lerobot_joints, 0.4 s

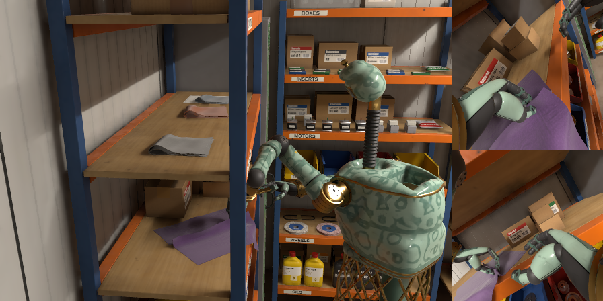R joints 64 -3 97 112 -2 47 -35, 282 244 1225, -23 96 -14, 96 25 11, 44, tips 12 11 104, 18 68 105, 3 68 105. L joints 129 7 -97 117 85 -96 -124, 255 412 1198, 1 -1 -100, -100 1 -1, 0, tips 14 -37 103, 19 -49 105, 3 -47 104. Torso joints 835. Camera -743 1250 1856, 74 -59 -31, -62 -78 -1
{"right_j1.pos": 64.2, "right_j2.pos": -2.5, "right_j3.pos": 96.9, "right_j4.pos": 112.3, "right_j5.pos": -2.0, "right_j6.pos": 46.8, "right_j7.pos": -35.3, "right_grip.pos": 54, "right_thumb_x.pos": 12.2, "right_thumb_y.pos": 11.3, "right_thumb_z.pos": 104.1, "right_index_x.pos": 17.7, "right_index_y.pos": 67.6, "right_index_z.pos": 105.1, "right_middle_x.pos": 3.1, "right_middle_y.pos": 67.7, "right_middle_z.pos": 105.4, "left_j1.pos": 129.0, "left_j2.pos": 7.0, "left_j3.pos": -97.3, "left_j4.pos": 116.8, "left_j5.pos": 85.4, "left_j6.pos": -96.4, "left_j7.pos": -124.2, "left_grip.pos": 0, "left_thumb_x.pos": 14.2, "left_thumb_y.pos": -36.7, "left_thumb_z.pos": 102.8, "left_index_x.pos": 18.8, "left_index_y.pos": -48.6, "left_index_z.pos": 104.9, "left_middle_x.pos": 3.2, "left_middle_y.pos": -46.9, "left_middle_z.pos": 103.9, "t1.pos": 835.3}

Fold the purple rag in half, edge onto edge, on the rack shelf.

{"right_j1.pos": 64.4, "right_j2.pos": -2.6, "right_j3.pos": 97.0, "right_j4.pos": 112.2, "right_j5.pos": -1.8, "right_j6.pos": 46.8, "right_j7.pos": -35.3, "right_grip.pos": 55, "right_thumb_x.pos": 12.3, "right_thumb_y.pos": 11.1, "right_thumb_z.pos": 104.1, "right_index_x.pos": 17.6, "right_index_y.pos": 67.4, "right_index_z.pos": 105.1, "right_middle_x.pos": 3.1, "right_middle_y.pos": 67.0, "right_middle_z.pos": 105.4, "left_j1.pos": 127.7, "left_j2.pos": -7.4, "left_j3.pos": -98.4, "left_j4.pos": 131.2, "left_j5.pos": 83.2, "left_j6.pos": -97.2, "left_j7.pos": -123.0, "left_grip.pos": 0, "left_thumb_x.pos": 15.1, "left_thumb_y.pos": -49.3, "left_thumb_z.pos": 97.4, "left_index_x.pos": 17.3, "left_index_y.pos": -36.7, "left_index_z.pos": 99.9, "left_middle_x.pos": 3.3, "left_middle_y.pos": -43.0, "left_middle_z.pos": 101.9, "t1.pos": 834.6}
